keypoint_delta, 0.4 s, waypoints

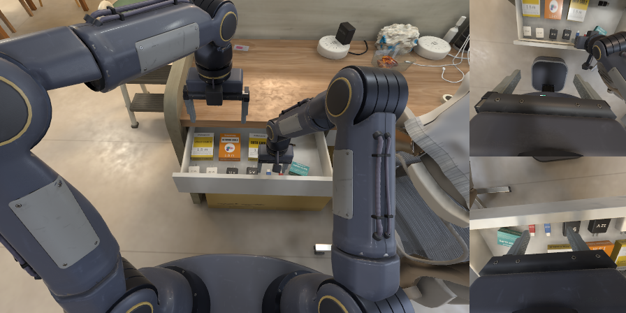R 133 736 450, 0 100 0, -100 0 3, 76. L -39 413 399, 0 100 0, 100 0 -3, 110. Camera 829, 0 82 57, 100 0 0

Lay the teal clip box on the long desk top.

R517489541519493500524505451
